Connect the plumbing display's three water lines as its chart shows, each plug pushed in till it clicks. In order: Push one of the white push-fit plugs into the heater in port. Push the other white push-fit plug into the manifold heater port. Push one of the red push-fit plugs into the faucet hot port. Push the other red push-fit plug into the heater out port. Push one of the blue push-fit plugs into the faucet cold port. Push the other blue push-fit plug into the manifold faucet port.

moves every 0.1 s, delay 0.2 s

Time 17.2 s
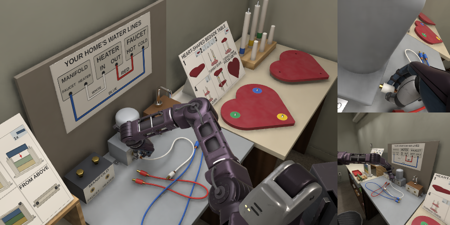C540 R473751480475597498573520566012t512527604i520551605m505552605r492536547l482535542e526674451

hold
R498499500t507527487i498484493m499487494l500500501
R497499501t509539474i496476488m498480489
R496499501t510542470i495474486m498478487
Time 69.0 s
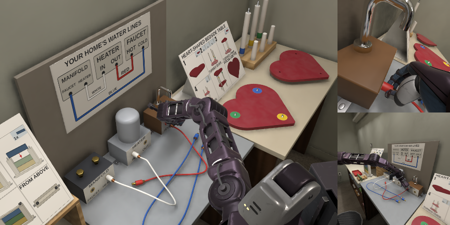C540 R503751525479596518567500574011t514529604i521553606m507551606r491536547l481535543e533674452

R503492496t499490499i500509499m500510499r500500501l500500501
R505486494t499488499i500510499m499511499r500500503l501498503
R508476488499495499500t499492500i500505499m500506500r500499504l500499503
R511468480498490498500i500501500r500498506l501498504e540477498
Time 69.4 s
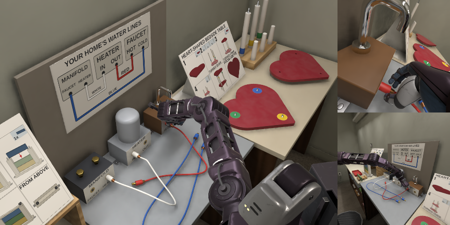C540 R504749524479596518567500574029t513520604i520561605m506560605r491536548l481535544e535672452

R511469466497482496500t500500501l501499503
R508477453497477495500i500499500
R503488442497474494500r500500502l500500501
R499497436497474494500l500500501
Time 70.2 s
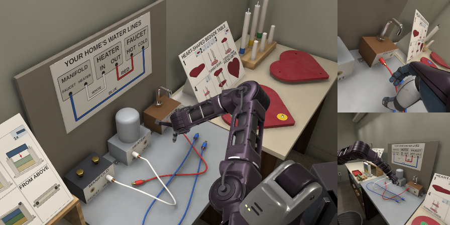C540 R508739487487599504519499598033t513517605i520562605m506562605r491534555l482533550e561655447

R493518452498483495500
R494517464499486496500
R496514478499490497500
R498509489500493498500
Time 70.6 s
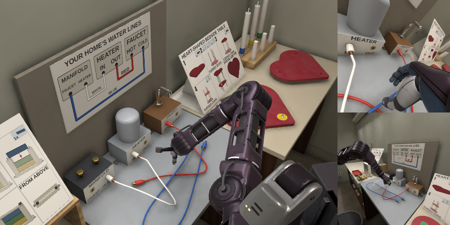C540 R506745468493600500495500600033t513517605i520562605m506562605r491534555l482533550e560656448

R499505495
hold
R500500499
hold
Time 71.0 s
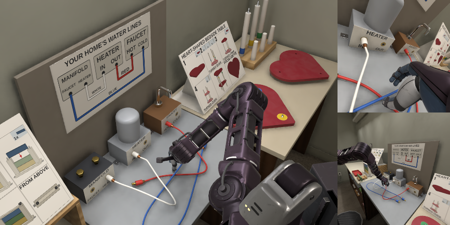C540 R506748465495600500489500599033t513517605i520562605m506562605r491534555l482533550e559657448

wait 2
R495502499t500501500m499499500
R490506498t500510498i500496499m499495498r500500499
R481515497t500503500i500497500m500498500r500499500
R477523497t501512497i500495499m500494498r500500499
R480526497t500498501i500502501m500501501r500500501
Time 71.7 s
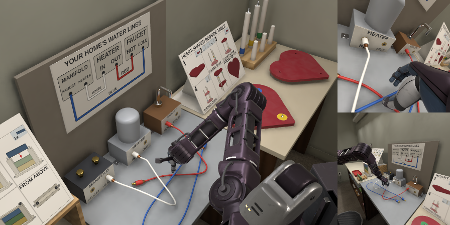C540 R503750465495600500489500599026t513521604i520560605m505559604r491534555l482533550e555660450

R488523498t499496501i500501501
R495517498
R498511499
R500505499t500499500
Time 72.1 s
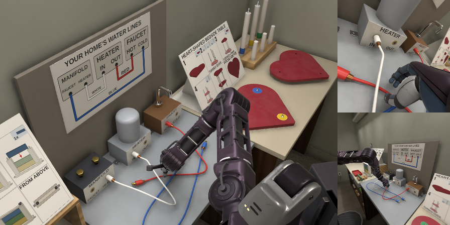C540 R497759464495600500489500599026t513521605i520560606m505559605r491534556l482533550e546666452

hold
R500500499
hold
hold
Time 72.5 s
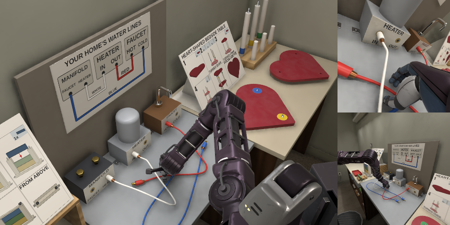C540 R497761464495600500489500599028t512519605i520559606m505559605r491534556l482533550e545667452

hold
R500501499
hold
R500502499
R500500499
hold
hold
Rm501500501
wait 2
R499500499t500506500i500494500m500495500
Rm499494500
Ri500493500
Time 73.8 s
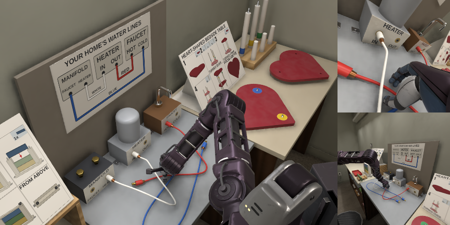C540 R497761464495600500489500599027t513520605i520559606m506559606r491534556l482533550e545667452

Rt500505500i500493500m500494500
Rt500505500i500493500m500495500
Rt500505500i500493500m500495500
Rt500505500i500493499m500495500
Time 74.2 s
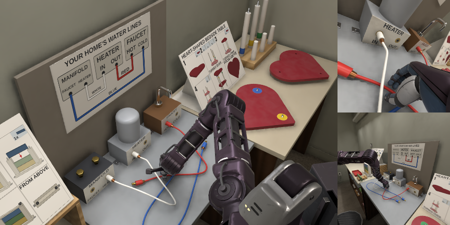C540 R497761464495600500489500599012t513527605i520550606m505552605r491534556l482533550e545667452

Rt500505500i500493499m500495500
Rt500505500i500493499m500495500
Rt500507499m500494499
Rt500507499i499495498m500494499
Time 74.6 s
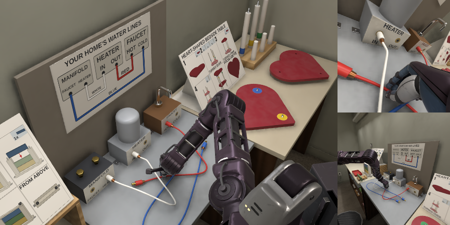C540 R497761464495600500489500599002t513531605i521544606m505546606r491534556l482533550e545667452

Rt500503499m500493499
Rt499506498i498497499m500496498
Rt500511497i498497499m499496497r500500499
Rt500516495i497495498m499494496r500500497l500500498
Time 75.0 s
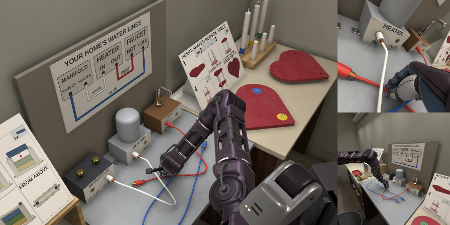C540 R497761465495600500489500599000t513530606i521542605m506543607r491534556l482533550e545666452

Rt501518494i497493497m499493496l501500498
Rm499492496
Rr500500498l501501498
Rr500500498
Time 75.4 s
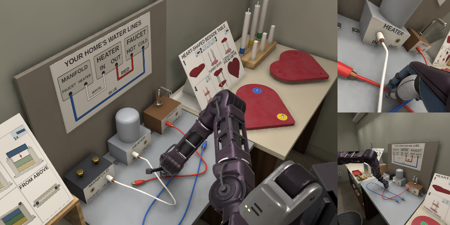C540 R496761464495600500489500599000t512532606i520542605m506544606r492534553l482533548e545667452

Rr500500498l500500498
Rr500500498l500500498
Rr500500498
R502500502500501500500r500500498l500500498
R504498506500502500500r500501498l500501498
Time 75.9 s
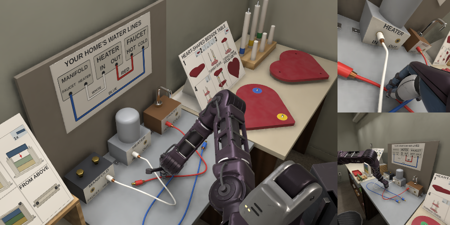C540 R496761464494600500489500599000t512532606i520542605m506544606r492534550l482534545e545667452

R509496514500504500500
R513495521500506500500r500501499
R518496528500507500500r500501499
R521497534500507500500l500501500
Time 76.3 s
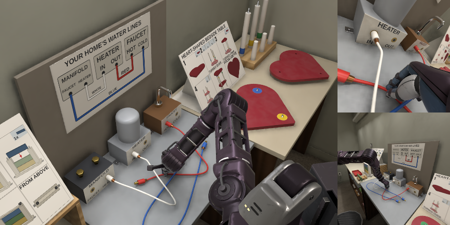C540 R499760469494600499494500600000t512532606i519542605m506544606r492535548l482535543e548665452

R522499534500507500500
R521499532500506500500r500501499
R517500527501506500500
R513501522501505499500
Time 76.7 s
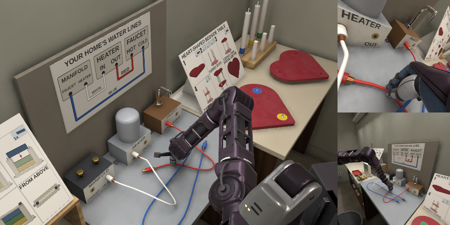C540 R507759482494600499503501600000t512532606i519542605m506544606r492536547l482535543e551662451

R509502515501504499500
R506503508500503500500
R502502503500502500500
hold
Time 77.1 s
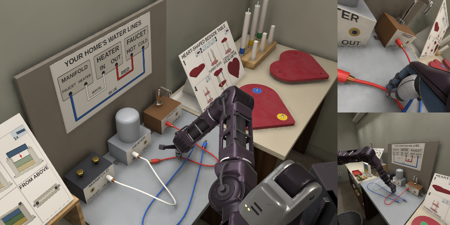C540 R512760490495600500509500600000t512532606i519542605m506544606r492536547l482535543e550663451

hold
hold
R500499499t501511496i500498499m499497497r500499501l500499501
Rt501498499i501509501m500507499r500499504l501498504
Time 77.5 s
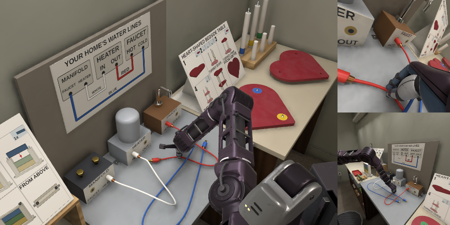C540 R512761490495600500510500600000t512532606i519542605m506544606r492536547l482535543e550663451

Rt500487499i501515500m500516499r500499505l501498506
Rt500484499i501518500m500517500r500499506l500499503
Ri500514500l500500501
Ri499507500m500504500r500499503l500500501
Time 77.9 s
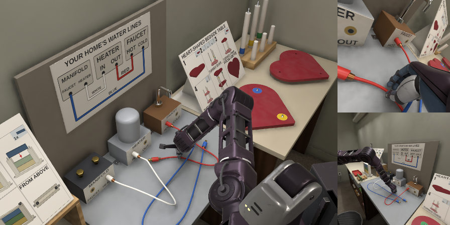C540 R512760490495600500510500600021t513523605i520555606m505558605r492535552l482533548e550663451

R499499499l500499502
hold
Rl500500501
hold
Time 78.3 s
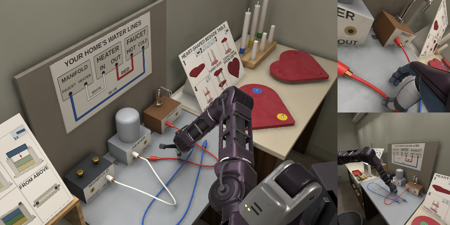C540 R512760490495600500510500600033t512517604i520562606m505562605r492534555l482532549e550663451

hold
R500498499
R500496499
R500493499
R499485499
R500477499
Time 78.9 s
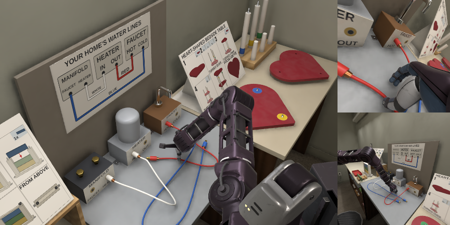C540 R512759490495600500510500600033t512516604i520562606m505562605r492534555l482533550e551662451

R500474499
R500477499
R499483499
R499489499
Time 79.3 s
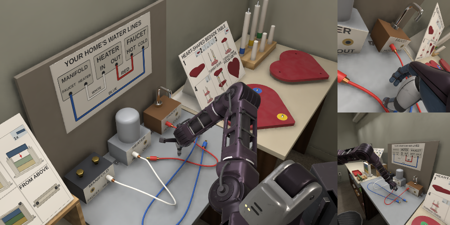C540 R512750490495600501510500600033t512516604i520562606m505562605r492534555l482533550e555657449

R500494499
hold
R499499499
hold
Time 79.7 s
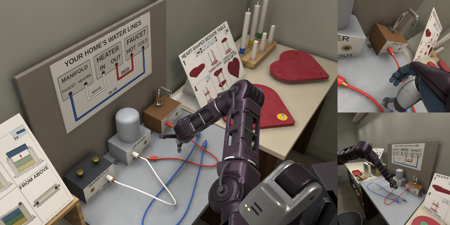C540 R512747490495600500510500600033t512516604i520562606m505562605r492534555l482533550e556655448

hold
R495499498500500501500
R488499496500498503500
R477497493501495507500
R470495491501493511500
R470496491501493512500
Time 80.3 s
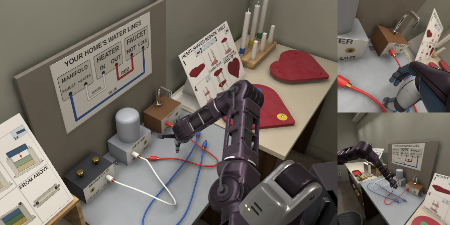C540 R508747489491600500507500600033t512516604i520562606m505562605r492534555l482533550e556656449

R476500493500494510500
R485504496500495507500
R492505498500497504500
R496503498
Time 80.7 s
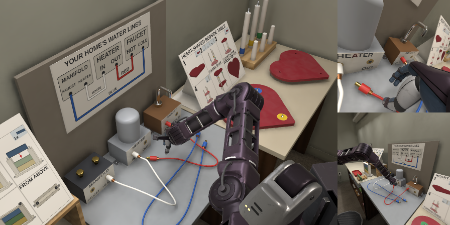C540 R498747486478597499498501600033t512516604i520562606m505562605r492534555l482533550e556659449

hold
hold
hold
R496502499500500501500
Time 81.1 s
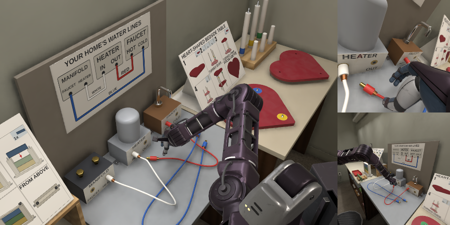C540 R497748486476597499497500600033t512516604i520562606m505562605r492534555l482533550e556659450

R490506499500499501500
R482515499500498503500
R478522499500497504500
R482526499
R489523499
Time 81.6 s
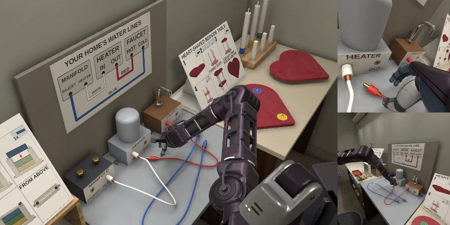C540 R492752486473596498496501600033t512516604i520562606m505562605r492534555l482533550e552664451

R496517498
R498511498
R500505499
hold
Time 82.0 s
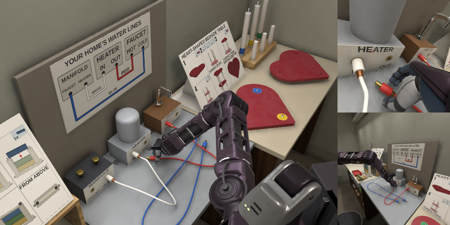C540 R488760486472596498494501600033t512516604i520562606m505562605r492534555l482533550e546669452

hold
Rt500504501i500494500m500496501
hold
Rt500505500i500494499m500496500
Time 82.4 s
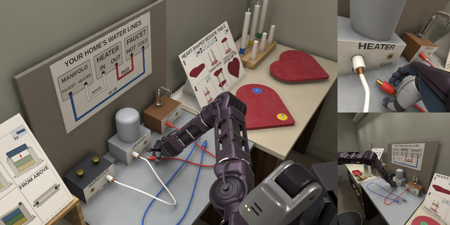C540 R488761486472596498494500600031t512517604i520561606m506561605r492534555l482533550e546669452

Rt500506500i500494500m499495500
Rt500506500m499495500
Rt500505500i500496500m500495500
Rt500506500i500494500m500495501
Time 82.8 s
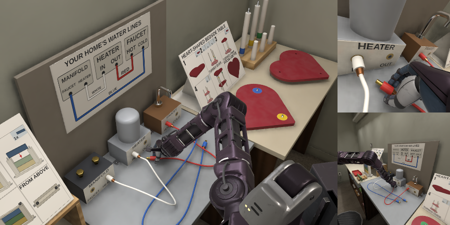C540 R488761486472596498494500600018t513524605i520553606m505556605r492534555l482533550e546669452

Rt500500499i500499499m500496500
Ri500499499m500495500
Rm500495500
Rm500495500
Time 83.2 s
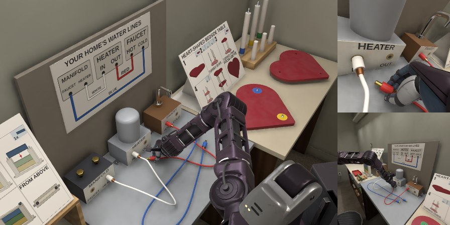C540 R488761486472596498494500600015t512524605i520552605m505551605r492534555l482533550e546669452

Rt501507499i500498500m500499500
Rt501516495i499494498m499496497r500500498l501500499
Rt502524492i498490497m499493496l501500498
Rt502523491i498489496m499491495r500500497
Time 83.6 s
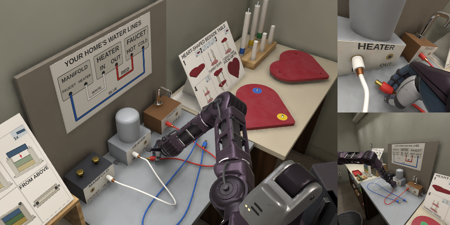C540 R488761486472596498494500600013t513525604i520551605m506549605r492534555l482533549e546669452

Ri498488495m499490495l500500498
Rr500500498l500500498
Rr500500498
Rr500500498l501501498
